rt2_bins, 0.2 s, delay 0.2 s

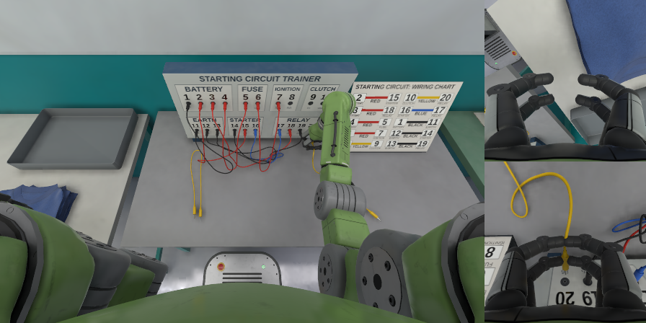R 576 -294 899, 8 0 -100, -1 100 0, 0, tips 18 -6 128, 18 4 128, -18 10 131, -18 -11 131. L 249 643 977, 6 -3 -100, 44 90 0, 33, tips 18 25 131, 18 -24 131, -18 -24 131, -18 24 131. Base. Head 0 60. Camera 101 1 1592, 50 0 -87, 0 -100 0

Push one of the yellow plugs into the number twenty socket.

0 128 128 128 128 128 128 255 128 128 128 128 128 128 128 128 128 128 128 128 128 128 128 128 128 128 189 128 128 128 128 128 128 128 128 128 128 128 128 128 128 128 128 128
